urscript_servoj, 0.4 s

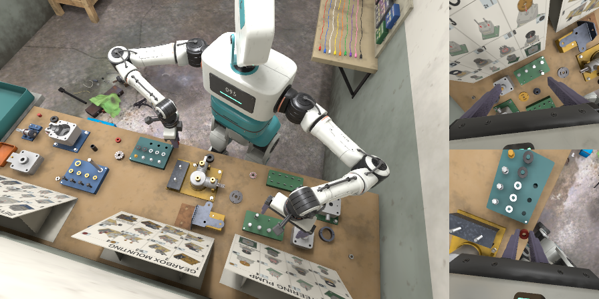R joints 87 51 -98 133 82 -84 137, 322 -178 61, 1 0 -100, -82 -57 -1, 25. L joints 92 75 -73 106 96 -108 32, 400 400 213, 0 0 -100, -1 -100 0, 128. Torso joints 391. Base. Camera 674 333 1090, -39 -26 -88, -59 81 2
servoj([1.5253, 0.8944, -1.7035, 2.3177, 1.4280, -1.4656, 2.3963]) # right
rq_move(206) # right
servoj([1.6112, 1.3067, -1.2736, 1.8512, 1.6804, -1.8887, 0.5589]) # left
rq_move(0) # left
set_torso([0.391])
set_base([0.000, 0.000, 0.0000])

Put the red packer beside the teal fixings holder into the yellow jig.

servoj([1.7016, 0.8799, -1.5227, 2.2901, 1.7336, -1.6278, 2.3801]) # right
rq_move(255) # right
set_base([0.000, 0.000, -0.0001])
